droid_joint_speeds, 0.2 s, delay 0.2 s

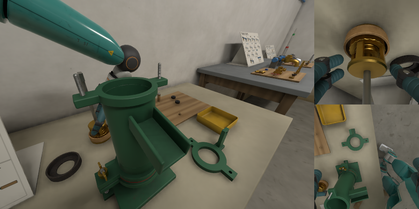R joints 98 72 -54 117 -66 105 44, 362 -197 384, 0 1 -100, -88 -48 0, 126, tips 0 -75 146, 12 74 147, -12 74 147. L joints 92 28 -104 64 -90 90 -111, 501 202 64, -14 51 -85, -97 -24 2, 66, tips 0 42 146, 12 -41 147, -12 -41 147. Torso joints 481. Base. Head 0 30. Camera 199 0 310, 87 0 -50, 0 -100 0

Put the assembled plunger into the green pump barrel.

[0.00, 0.00, 0.00, 0.00, 0.00, 0.00, 0.00, 0.00, 0.000, 0.000, 0.000, 0.000, 0.000, 0.000, 0.000, 0.000, 0.000, 0.02, 0.02, 0.01, 0.05, 0.01, 0.02, 0.02, 0.68, 0.000, -0.023, 0.000, 0.000, 0.022, 0.000, 0.000, 0.022, 0.000, 0.000, 0.000, 0.000, 0.00, 0.00, 0.00]
